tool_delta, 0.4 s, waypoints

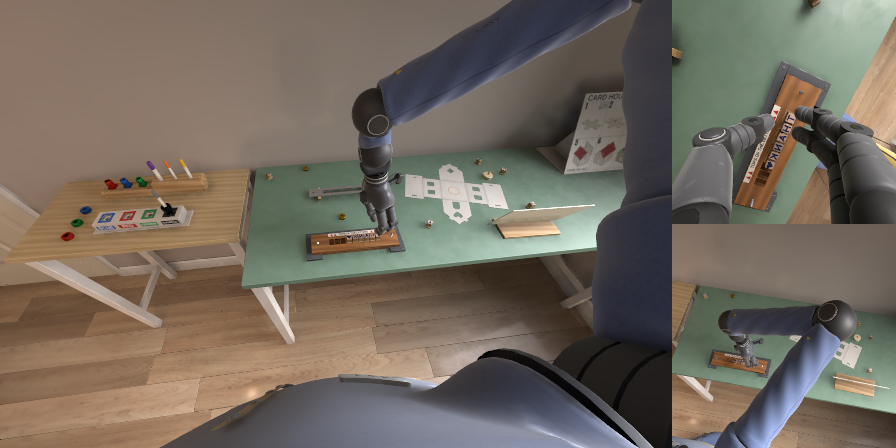R 129 599 484, 15 99 0, 44 -6 -90, 24, tips 0 -24 177, 15 23 178, -15 22 178. Base. Camera 1484, 0 78 62, 100 0 0

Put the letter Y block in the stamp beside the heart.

R566517510509499432501t500500500i500501500m500500499 B500500500
